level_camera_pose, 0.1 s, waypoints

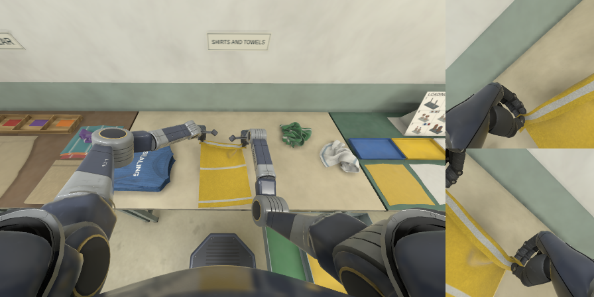R 122 694 523, 0 100 0, -8 0 100, 3, tips 19 40 123, 21 59 126, 4 58 125, -12 52 122, -27 55 110. L -116 695 558, 0 100 0, -9 0 -100, 0, tips 11 -42 122, 21 -55 124, 4 -57 126, -13 -51 122, -28 -53 109. Base. Head 0 54. Camera 1637, 0 82 58, 100 0 0
R531674381500600500492500600003t500500500i500500500m500500500r500500500l500500500 L471674390500600500491500400000t500500500i500500500m500500500r500500500l500500500 B500500500 E500500

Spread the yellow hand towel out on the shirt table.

R531674380500600499492501600000t498512495i500489496m500497499r500501500 L471674390500600499491499400000t506488495i499507497m500506497 E505500
